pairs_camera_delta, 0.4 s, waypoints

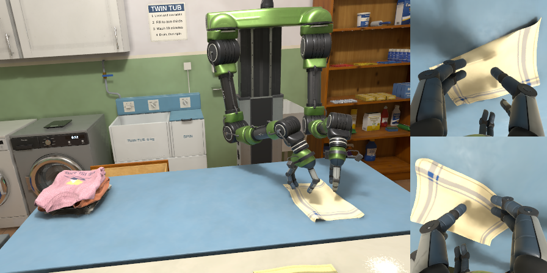R 368 192 1109, 6 95 30, -66 -19 72, 43, tips 0 -31 145, 12 29 146, -12 30 146. L 496 181 1117, 6 95 31, -36 31 -88, 43, tips 0 31 145, 12 -30 146, -12 -30 146. Base. Camera 1458, -6 -95 -31

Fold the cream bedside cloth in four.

R: position x=+6 y=+31 z=+10 rotation rx=-0.4 ry=+0.2 rz=-0.5 grip=+1 thumb thumb_x=+0 thumb_y=-1 thumb_z=+0 index index_x=+0 index_y=+1 index_z=+0 middle middle_x=+0 middle_y=+0 middle_z=+0 | L: position x=+4 y=+32 z=+8 rotation rx=-0.1 ry=+0.0 rz=+0.0 grip=+1 thumb thumb_x=+0 thumb_y=+1 thumb_z=+0 index index_x=+0 index_y=+0 index_z=+0 middle middle_x=+0 middle_y=-1 middle_z=+0 | base forward=+0 left=+0 turn_left=+0.0
